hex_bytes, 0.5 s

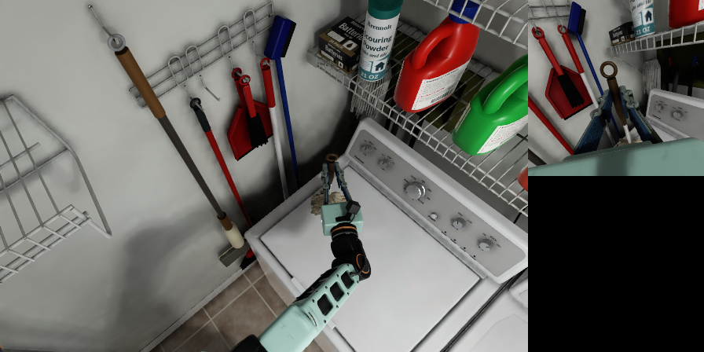R 85 823 472, -5 11 99, 100 -1 6, 18. Camera 1177, -11 86 49, 99 13 0

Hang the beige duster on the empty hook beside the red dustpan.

C023EB95FBE061075BFFF
